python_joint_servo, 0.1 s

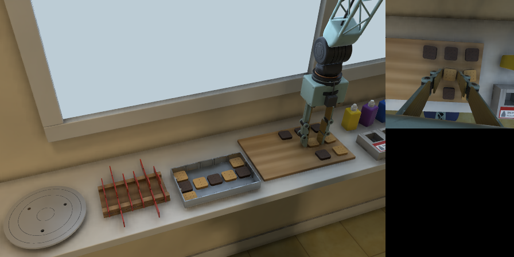R joints 7 41 116 0 23 -1, 713 -88 40, 0 0 -100, -11 -99 0, 52. Torso joints 107. Camera -145 655 873, 76 -26 -60, -33 -94 -1
arm.servo_j([0.127, 0.721, 2.017, -0.009, 0.406, -0.012])
arm.gripper.move(0.052)
torso.move(0.107)

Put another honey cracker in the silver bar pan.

arm.gripper.move(0.039)
